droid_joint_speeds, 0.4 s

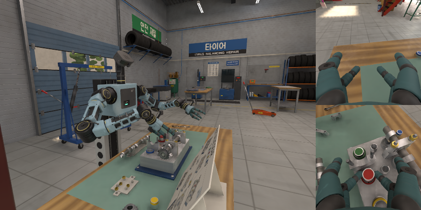R joints 23 53 -24 121 81 -72 63, 457 -141 122, 25 62 -75, 93 -38 0, 112, tips 19 -66 131, 19 66 132, -19 20 132, -19 -20 132. L joints 13 50 -13 113 34 -48 112, 607 296 144, 87 -15 -47, -17 -99 0, 112, tips 19 66 131, 19 -66 131, -19 -28 131, -19 29 131. Torso joints 679. Base. Camera 812 -1007 463, -40 90 -17, 91 41 -1

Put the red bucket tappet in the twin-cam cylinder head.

[-0.43, 0.08, 0.27, 0.00, 0.25, 0.38, -0.37, 0.00, 0.000, 0.000, 0.000, 0.000, 0.000, 0.000, 0.000, 0.000, 0.000, 0.000, 0.000, 0.000, 0.00, 0.00, 0.00, 0.00, 0.00, 0.00, 0.00, 0.00, 0.000, 0.000, 0.000, 0.000, 0.000, 0.000, 0.000, 0.000, 0.000, 0.000, 0.000, 0.000, 0.000, 0.000, 0.000, 0.000]
